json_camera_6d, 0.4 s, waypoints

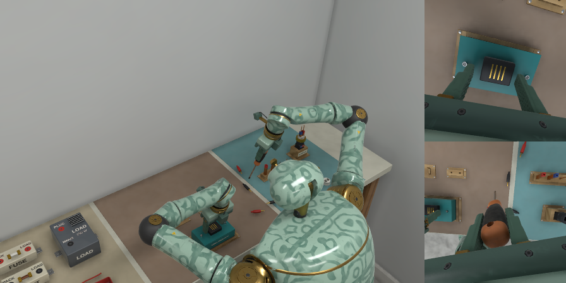R 184 49 1736, -23 63 74, 61 -50 61, 33. L 5 309 1710, -13 68 72, 80 -36 48, 66. Base. Camera 1373, 2 -79 -61
{"right": {"position": [0.184, 0.049, 1.736], "rotation": [-0.758, -0.593, 0.271, 0.611, -0.501, 0.612], "gripper": 0.033}, "left": {"position": [0.005, 0.309, 1.710], "rotation": [-0.582, -0.646, 0.495, 0.802, -0.355, 0.480], "gripper": 0.066}, "base": [0.000, 0.000, 0.000]}

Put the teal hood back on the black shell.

{"right": {"position": [0.170, 0.060, 1.726], "rotation": [-0.756, -0.580, 0.303, 0.621, -0.491, 0.611], "gripper": 0.000}, "left": {"position": [-0.091, 0.325, 1.638], "rotation": [-0.658, -0.645, 0.387, 0.726, -0.407, 0.555], "gripper": 0.066}, "base": [0.000, 0.000, 0.000]}
